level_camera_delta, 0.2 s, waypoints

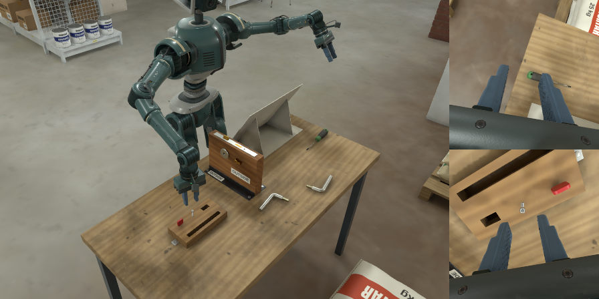R -129 1005 1010, -1 100 -1, -85 -1 -53, 33. L 526 734 1716, 47 82 -33, -58 0 -81, 39. Base. Camera 1131, 0 60 80, 100 0 0

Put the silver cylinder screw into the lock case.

R502549498501498500500 L500500500 B500500500
